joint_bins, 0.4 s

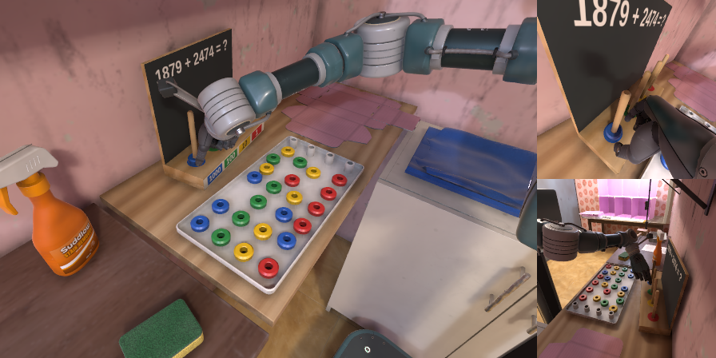R joints 80 1 -98 76 -139 93 -36, 621 105 62, 32 20 -93, 55 -84 1, 27, tips 15 18 124, 15 76 125, 6 43 74, -10 40 66, -22 40 58. Torso joints 689. Camera 170 425 457, 48 -59 -65, -74 -67 6

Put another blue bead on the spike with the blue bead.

130 167 119 202 121 134 139 71 128 128 128 128 128 128 128 128 128 128 128 128 129 127 129 128
